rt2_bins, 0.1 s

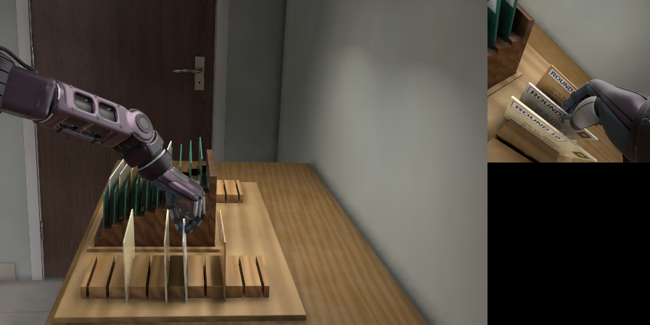R 573 -229 123, 0 0 -100, 100 1 0, 1, tips 12 31 104, 20 44 105, 5 44 105, -8 34 55, -18 33 50. Base. Camera 574 -1237 521, 10 96 -26, 100 -9 4

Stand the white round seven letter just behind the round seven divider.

0 128 128 130 128 128 128 255 128 130 127 128 127 127 128 128 127 128 128 127 128 128 128 128 128 128
